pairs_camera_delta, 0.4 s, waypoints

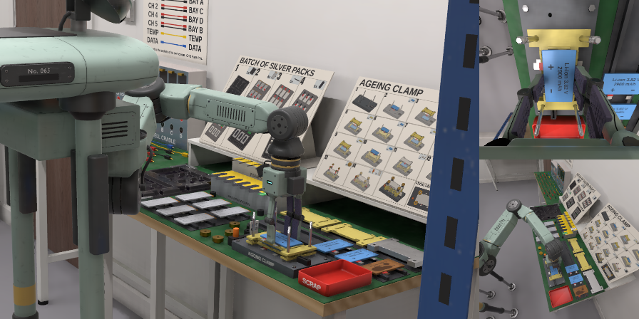R 92 161 1751, -4 97 24, 79 -11 60, 47. Base. Camera 1424, 4 -97 -23

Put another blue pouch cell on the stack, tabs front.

position x=+0 y=+2 z=+0 grip=+10 | base forward=+0 left=+0 turn_left=+0.0
